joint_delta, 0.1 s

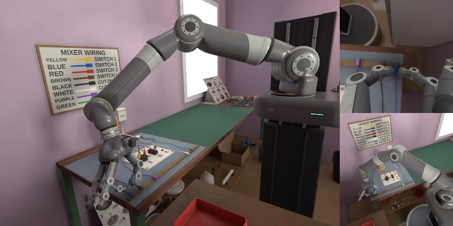R joints 52 65 19 69 -23 74 -67, 565 -349 43, -2 37 -93, 99 10 2, 8, tips 0 -17 158, 30 123 159, 0 15 160, -30 124 157. Torso joints 791. Base. Camera 865 135 424, -71 -66 -25, -67 74 -7

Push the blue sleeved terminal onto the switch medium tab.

R498518498493501487499501t500500500i500502498m500500500r500500500 B500500500
